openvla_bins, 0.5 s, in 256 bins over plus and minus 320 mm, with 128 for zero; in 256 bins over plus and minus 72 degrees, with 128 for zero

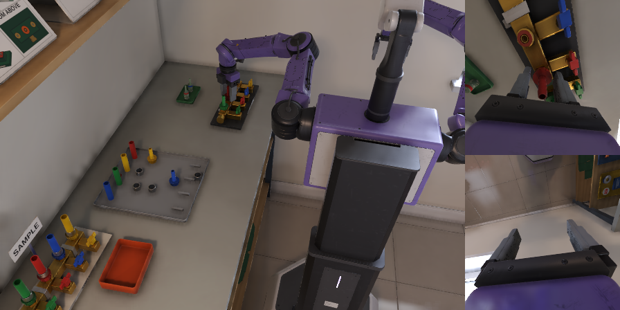R 586 -367 1501, 1 73 68, -97 -17 19, 94. L -17 -255 1704, 1 73 68, 67 50 -55, 46. Base. Camera 1046, -1 -73 -68

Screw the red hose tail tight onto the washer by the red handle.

128 128 128 128 128 128 255 128 128 128 127 73 77 126 128 128 128
